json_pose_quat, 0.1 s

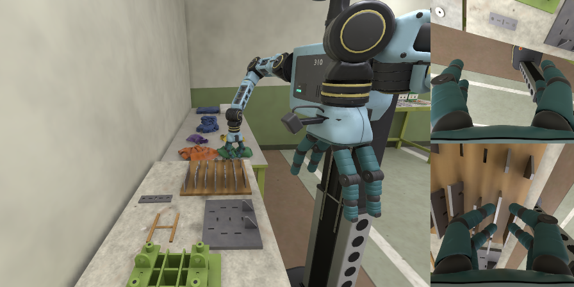R 252 -390 117, -2 1 -100, -100 0 2, 19, tips 19 -18 131, 19 18 131, -19 18 131, -19 -17 131. L 343 381 392, 0 0 -100, 0 -100 0, 112, tips 19 66 131, 19 -66 131, -19 -66 131, -19 66 131. Base. Camera 587 637 583, -20 -92 -35, -97 23 -3
{"right": {"position": [0.252, -0.390, 0.117], "rotation": [0.004, 0.707, -0.707, -0.008], "gripper": 0.019, "thumb": [0.019, -0.018, 0.131], "index": [0.019, 0.018, 0.131], "middle": [-0.019, 0.018, 0.131], "ring": [-0.019, -0.017, 0.131]}, "left": {"position": [0.343, 0.381, 0.392], "rotation": [0.000, 1.000, 0.000, -0.001], "gripper": 0.112, "thumb": [0.019, 0.066, 0.131], "index": [0.019, -0.066, 0.131], "middle": [-0.019, -0.066, 0.131], "ring": [-0.019, 0.066, 0.131]}, "base": [0.000, 0.000, 0.000]}

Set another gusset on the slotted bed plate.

{"right": {"position": [0.246, -0.441, 0.086], "rotation": [0.000, 0.633, -0.774, -0.002], "thumb": [0.019, -0.017, 0.131], "index": [0.019, 0.018, 0.130], "middle": [-0.019, 0.017, 0.131], "ring": [-0.019, -0.016, 0.131]}, "left": {"rotation": [0.000, 1.000, 0.000, 0.000]}}
